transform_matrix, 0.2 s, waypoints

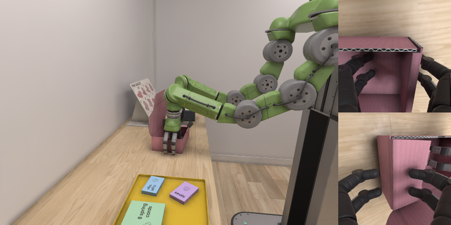R 577 -120 63, 10 44 -89, 8 89 45, 46, tips 19 -32 131, 18 30 129, -18 32 131, -18 -31 130. L 580 65 17, 2 -2 -100, 14 99 -1, 74, tips 19 45 147, 18 -45 146, -18 -46 146, -18 45 146. Base. Camera 500 915 418, 11 -96 -26, -99 -12 1
right matrix: -0.991 0.082 0.104 0.577 0.120 0.890 0.439 -0.120 -0.057 0.448 -0.892 0.063; gripper: 0.046; thumb: 0.019 -0.032 0.131; index: 0.018 0.030 0.129; middle: -0.018 0.032 0.131; ring: -0.018 -0.031 0.130
left matrix: -0.989 0.145 0.023 0.580 0.144 0.989 -0.017 0.065 -0.025 -0.013 -1.000 0.017; gripper: 0.074; thumb: 0.019 0.045 0.147; index: 0.018 -0.045 0.146; middle: -0.018 -0.046 0.146; ring: -0.018 0.045 0.146
base: 0.000 0.000 0.000

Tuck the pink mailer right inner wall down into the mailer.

right matrix: -0.991 0.098 0.090 0.580 0.123 0.934 0.336 -0.110 -0.051 0.344 -0.938 0.058; gripper: 0.050; index: 0.018 0.033 0.131; middle: -0.018 0.031 0.131
left matrix: -0.991 0.130 0.037 0.577 0.131 0.991 0.031 0.066 -0.033 0.035 -0.999 -0.002; gripper: 0.089; thumb: 0.018 0.045 0.146; index: 0.018 -0.060 0.148; ring: -0.018 0.045 0.147
